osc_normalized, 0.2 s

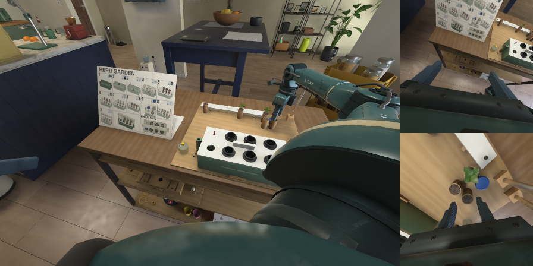R 361 -687 96, -1 0 -100, 16 -99 -1, 45. L 429 149 319, 50 -51 -70, -71 -71 1, 110. Base. Head -35 44. Camera 97 -47 532, 59 -42 -69, -58 -82 0

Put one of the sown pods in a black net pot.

[-0.002, -0.010, -0.006, 0.000, 0.000, 0.000, 0.18, 0.000, 0.000, 0.000, 0.000, 0.000, 0.000, -1.00, 0.000, 0.000, 0.000, 0.000, 0.000]
